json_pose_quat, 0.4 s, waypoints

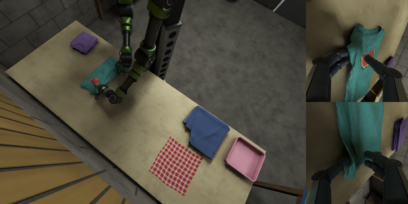R 288 51 34, 28 -62 -74, 31 -67 68, 32, tips 0 -26 145, 12 24 146, -12 24 146. L 509 155 34, 29 -62 -73, 31 -66 68, 32, tips 0 25 146, 12 -24 147, -12 -24 147. Base. Camera 436 755 1113, -23 -28 -93, -89 45 8
{"right": {"position": [0.288, 0.051, 0.034], "rotation": [0.355, 0.909, 0.202, 0.077], "gripper": 0.032, "thumb": [0.000, -0.026, 0.145], "index": [0.012, 0.024, 0.146], "middle": [-0.012, 0.024, 0.146]}, "left": {"position": [0.509, 0.155, 0.034], "rotation": [0.357, 0.908, 0.204, 0.080], "gripper": 0.032, "thumb": [0.000, 0.025, 0.146], "index": [0.012, -0.024, 0.147], "middle": [-0.012, -0.024, 0.147]}, "base": [0.000, 0.000, 0.000]}

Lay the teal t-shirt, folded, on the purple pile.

{"right": {"position": [0.288, 0.052, 0.040], "gripper": 0.036, "thumb": [0.000, -0.028, 0.146], "index": [0.012, 0.026, 0.147], "middle": [-0.012, 0.026, 0.146]}, "left": {"position": [0.508, 0.157, 0.040], "gripper": 0.036, "thumb": [0.000, 0.028, 0.145], "index": [0.012, -0.027, 0.146], "middle": [-0.012, -0.027, 0.146]}}
